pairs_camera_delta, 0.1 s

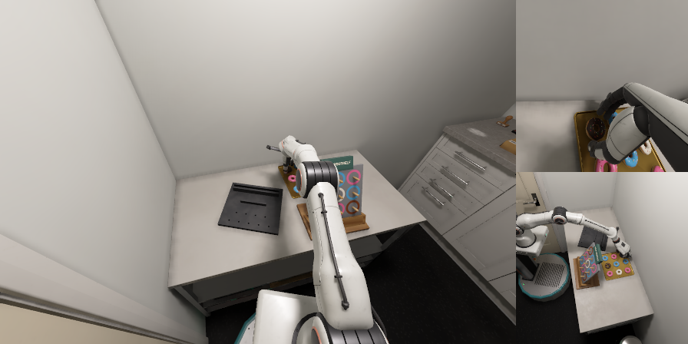R 190 -32 1180, -1 71 71, 44 -63 64, 63, tips 21 24 176, 34 108 178, 9 108 178, -14 57 94, -31 56 84. Base. Head 8 45. Camera 848, 0 -71 -70

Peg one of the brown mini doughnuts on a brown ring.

position x=-2 y=+8 z=+6 rotation rx=+0.1 ry=+0.0 rz=+0.0 grip=-1 thumb thumb_x=+0 thumb_y=+0 thumb_z=+0 index index_x=+0 index_y=+0 index_z=+0 middle middle_x=+0 middle_y=+0 middle_z=+0 ring ring_x=+0 ring_y=+0 ring_z=+0 little little_x=+0 little_y=+0 little_z=+0 | base forward=+0 left=+0 turn_left=+0.0
